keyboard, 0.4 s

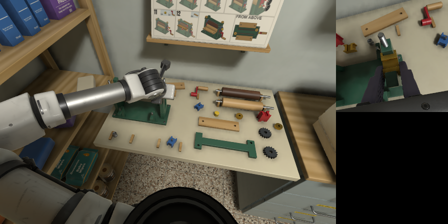R -22 457 480, 12 77 63, 98 0 -18, 25. Base. Head 10 50. Camera 605, 0 76 65, 100 0 0

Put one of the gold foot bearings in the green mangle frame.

> f59 x25
